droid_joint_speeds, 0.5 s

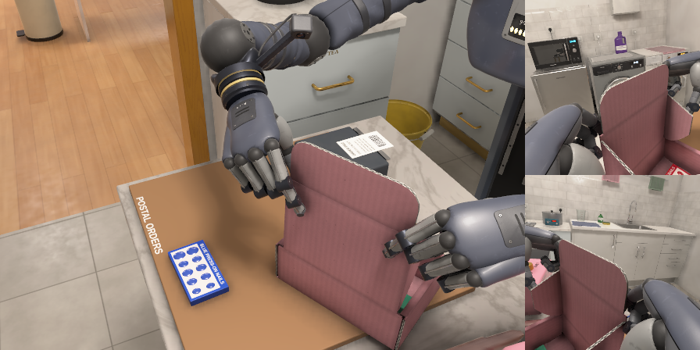R joints 67 20 -38 63 87 -65 -5, 689 -47 170, -11 59 -80, 80 53 28, 28, tips 14 17 124, 15 77 125, 6 43 74, -10 40 66, -21 39 59. L joints 67 38 -52 83 85 -50 19, 668 99 171, 3 -60 -80, -91 32 -28, 28, tips 15 -17 124, 15 -77 125, 6 -43 74, -10 -40 66, -21 -39 60. Torso joints 628. Base. Camera 1041 251 574, -54 -56 -63, -71 71 -2

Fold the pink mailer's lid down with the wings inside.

[-0.07, 0.06, -0.01, 0.18, -0.05, 0.05, 0.07, 0.72, 0.000, 0.000, 0.000, 0.000, 0.000, 0.000, 0.000, 0.000, 0.000, 0.000, 0.000, 0.000, 0.000, 0.000, 0.000, -0.03, 0.03, 0.01, 0.06, 0.01, 0.01, -0.04, 0.73, -0.002, 0.002, 0.001, 0.000, 0.000, 0.000, 0.000, -0.002, -0.003, 0.000, 0.000, -0.002, 0.000, 0.000, -0.002, 0.000, 0.000, 0.000, 0.000]
